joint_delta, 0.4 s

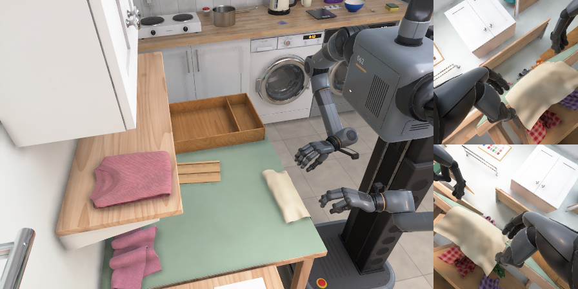R joints 2 55 -97 105 -97 -79 130, 230 -85 844, 71 22 -67, 64 20 74, 45, tips 17 16 124, 26 77 125, 6 78 125, -15 78 121. L joints -42 48 -46 108 -128 -53 145, 230 119 846, 72 -16 -68, -66 14 -74, 44, tips 17 -16 124, 26 -77 125, 6 -77 125, -13 -40 67. Torso joints 739. Base. Camera 681 720 1699, -9 -76 -64, -99 16 -5

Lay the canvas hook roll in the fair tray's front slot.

R502529503555522521469505t500497500i500502500m500501500r500503500 L476522512551530529467506t500502500i500498500m500498500r500500499 B500500500
